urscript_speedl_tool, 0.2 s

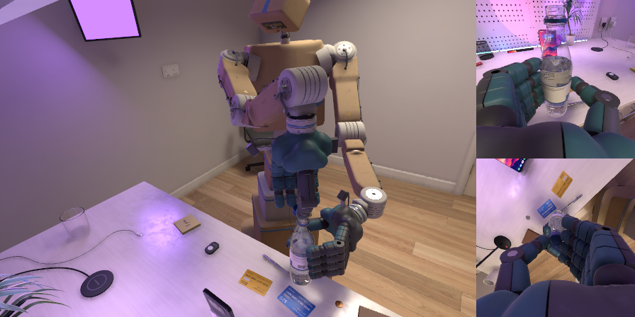R 117 365 486, 0 100 -5, -3 5 100, 22, tips 0 -26 180, 43 22 183, 14 22 183, -14 22 183, -43 21 183. L 137 527 490, -85 16 -49, -50 0 87, 53, tips 0 41 179, 43 -37 183, 14 -37 183, -14 -37 183, -43 -37 183. Camera 639, -3 44 90, 100 8 0

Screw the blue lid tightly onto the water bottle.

speedl(in_tool([-0.031, 0.008, 0.010, -0.04, 0.00, -0.08]), a=5) # right
rq_move(243) # right
set_thumb([0.000, 0.000, 0.000]) # right
set_index([0.000, 0.000, 0.000]) # right
set_middle([0.000, 0.000, 0.000]) # right
set_ring([0.000, 0.000, 0.000]) # right
set_little([0.000, 0.000, 0.000]) # right
speedl(in_tool([0.000, 0.000, 0.000, 0.00, 0.00, 0.00]), a=5) # left
rq_move(194) # left
set_thumb([0.000, 0.000, 0.000]) # left
set_index([0.000, 0.000, 0.000]) # left
set_middle([0.000, 0.000, 0.000]) # left
set_ring([0.000, 0.000, 0.000]) # left
set_little([0.000, 0.000, 0.000]) # left
